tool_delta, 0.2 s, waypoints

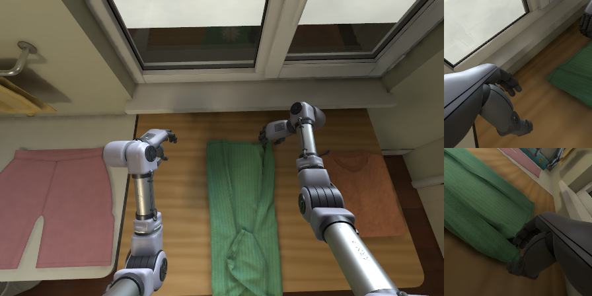R 217 806 337, 0 100 -1, -100 0 1, 34, tips 15 23 124, 23 72 126, 5 72 125, -13 72 122, -34 73 109. L -203 699 268, 16 99 -5, -26 0 -96, 59, tips 15 -10 124, 24 -84 126, 5 -84 125, -14 -84 122, -36 -84 110. Base. Camera 847, 0 93 36, 100 0 0

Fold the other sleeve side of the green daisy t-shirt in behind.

R499500510500500500501t500499500i500500499m500500500r500501500l500500500 L500500500500500502501t500500500i500501500m500500500r500501500l500501500 B500500500
